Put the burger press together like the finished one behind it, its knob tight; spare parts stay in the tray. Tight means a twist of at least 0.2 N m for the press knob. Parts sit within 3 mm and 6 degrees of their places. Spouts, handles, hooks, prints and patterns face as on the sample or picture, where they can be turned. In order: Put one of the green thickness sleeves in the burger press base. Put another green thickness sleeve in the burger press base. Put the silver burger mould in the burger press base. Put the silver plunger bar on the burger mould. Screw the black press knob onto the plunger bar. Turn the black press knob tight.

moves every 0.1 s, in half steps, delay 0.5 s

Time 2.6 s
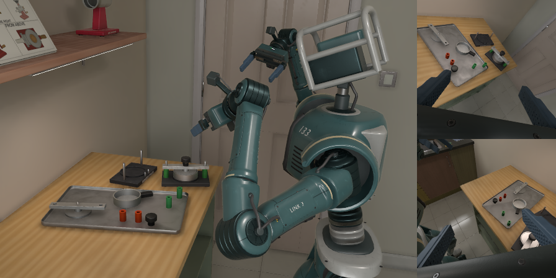C519 R542569624443554438421485559110e602608668 L505581519463554576578473557110e520606426

B517470563
B516472559
B513476550
B509482538
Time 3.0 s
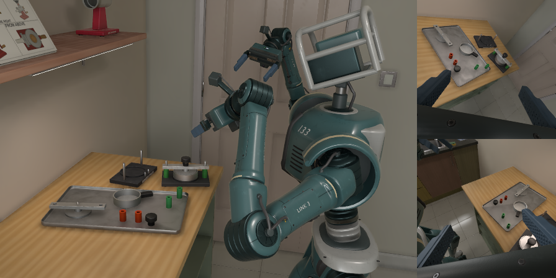C519 R535569624447554435417484554110e592607672 L504581518458554573574473562110e525606426

B505490521
hold
hold
hold
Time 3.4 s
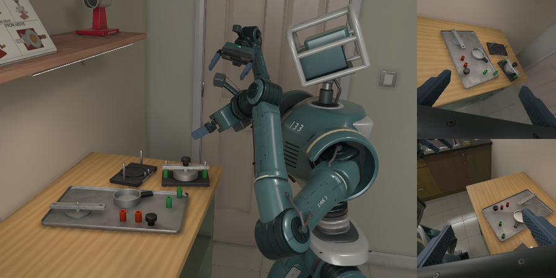C519 R514569625460554426409485538110e562607682 L503581515446554564562473574110e540606428

hold
hold
hold
hold
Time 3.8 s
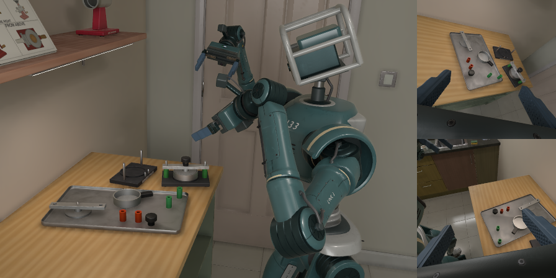C519 R505569624465554424406485532110e549607684 L502581513441554560556473578110e546606429

R496516498500500500460
R491536494500502497460
R482562488502504496460
R475580486504506495460
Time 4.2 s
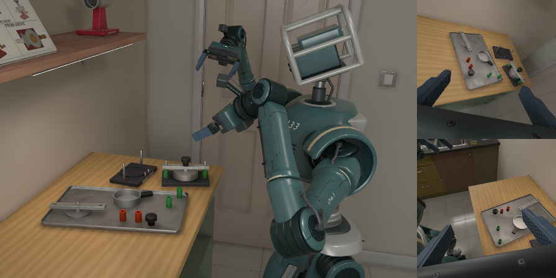C519 R506569624465554424406485532110e549607684 L502581513441554560556473578110e546606429

R473594483503506493460
R473600483503506493460
R470604482503506493462
R470604482504506492500e527568476
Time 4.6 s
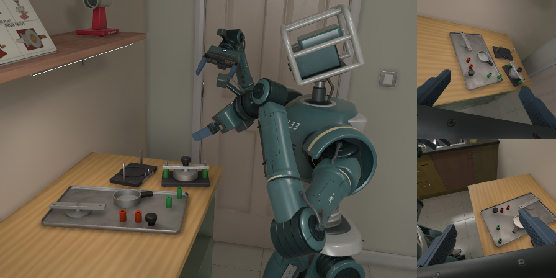C519 R504574623465555424407486533096e549611684 L502581513441554560556473578110e546606429

R472604481504506492500e531558475
R473604483504506492500e533554474
R470604482503506493500e532550472
R470604482503506493500
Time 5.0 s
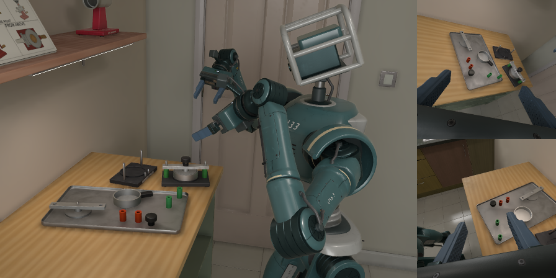C519 R499595619464558427408489536060e549626679 L502581513441554560556473578110e546606429

R473602483503506493500
R473602483504506495500
R470604482505506494500
R470602482504506492500
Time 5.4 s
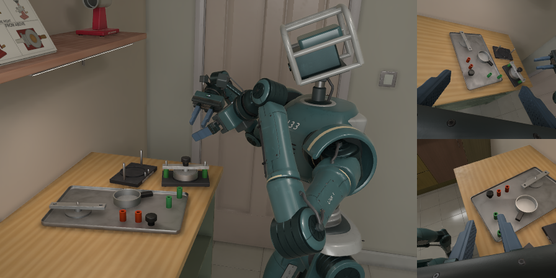C519 R492617615465562430409493540035e555639673 L502581513441554560556473578110e546606429

R472596485503506493500
R476586488502506496500
R482566488502504496500
R489544491502504496500
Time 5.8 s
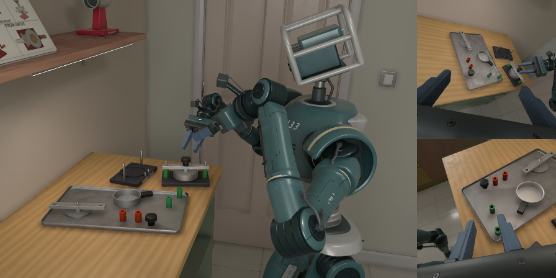C519 R486639611465565432410497544035e562648668 L502581513441554560556473578110e546606429

R493522497
hold
hold
hold
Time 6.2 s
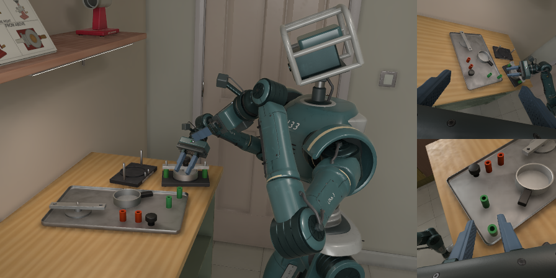C519 R481659608465567435412500547035e565652664 L502581513441554560556473578110e546606429

R499516498
R499536498
R499546496
R498542497e512516482
R498536497
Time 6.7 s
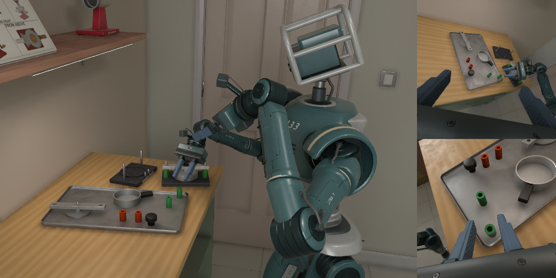C519 R480663607465568436412501548035e565654662 L502581513441554560556473578110e546606429

R498528497
R499514498
hold
R502500499
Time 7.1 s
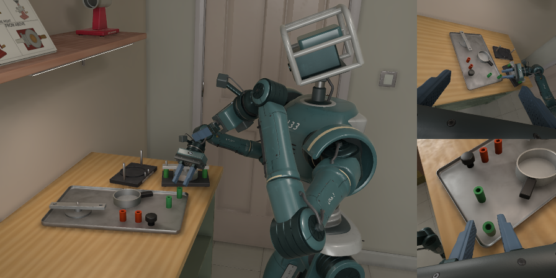C519 R480669606465568436412501548035e567655661 L502581513441554560556473578110e546606429

hold
hold
hold
R500500500500500500482
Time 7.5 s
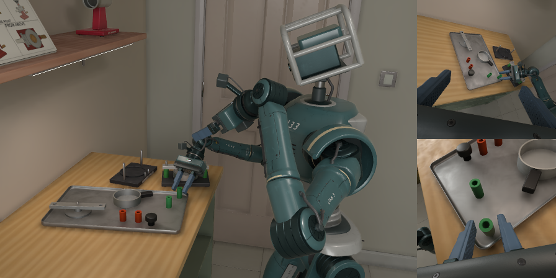C519 R479675606465568436412501548035e568657659 L502581513441554560556473578110e546606429

hold
hold
hold
R500500500500500500495
hold
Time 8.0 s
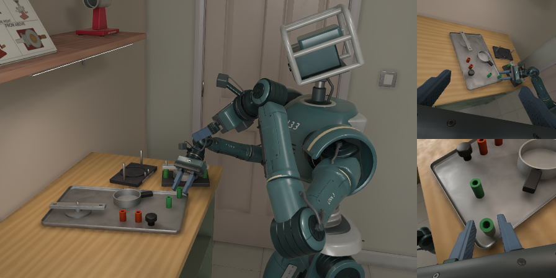C519 R479675606465568436412501548035e569657659 L502581513441554560556473578110e546606429

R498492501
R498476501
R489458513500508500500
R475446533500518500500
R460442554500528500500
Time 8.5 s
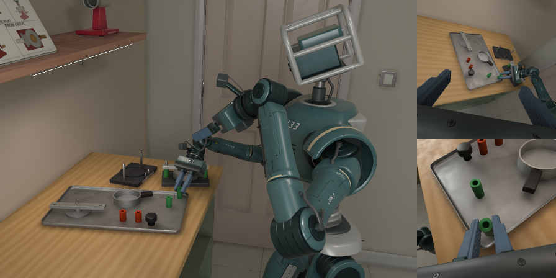C519 R479675605465568436412501548020e569657659 L502581513441554560556473578110e546606429

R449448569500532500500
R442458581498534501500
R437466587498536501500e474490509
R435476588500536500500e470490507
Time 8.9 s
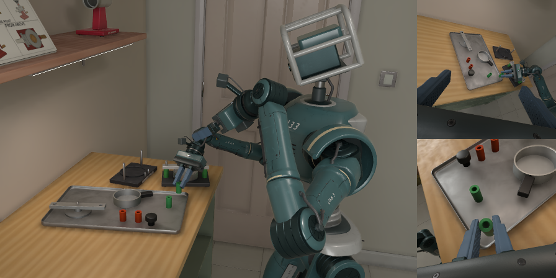C519 R478669607463568437414501552020e567656660 L502581513441554560556473578110e546606429

R437482590500536500500e469488508
R438484592501536502500e470484509
R438484592501536502500e467482509
R438484592502534499500e461480508
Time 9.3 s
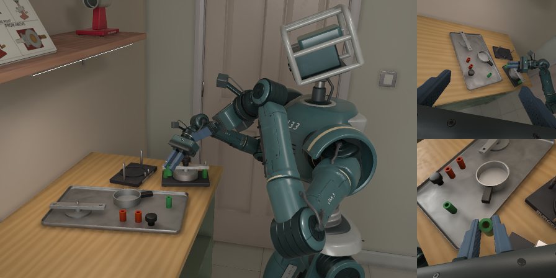C519 R466659623449568447429501570020e562653663 L502581513441554560556473578110e546606429

R438486592500534500500
R440486588501534502500
R445486581501532502500
R455488567500526500500
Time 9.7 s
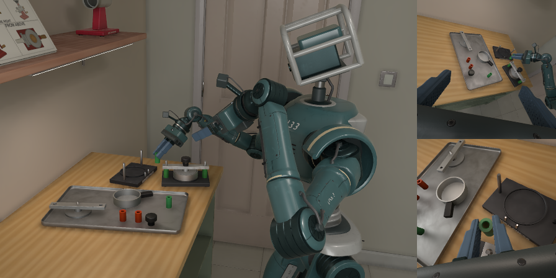C519 R453655642437568462450501586020e556650665 L502581513441554560556473578110e546606429

R468492548500520500500
R481496528501512502500
R493498510
hold
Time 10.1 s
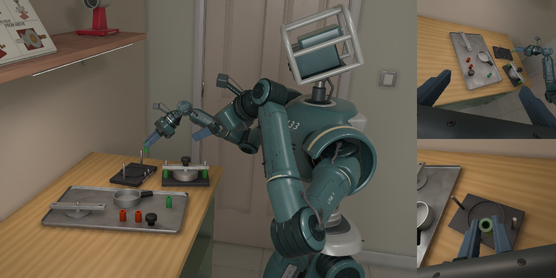C519 R439652661430568479472501596020e547645667 L502581513441554560556473578110e546606429

hold
hold
hold
R502512499500500497500
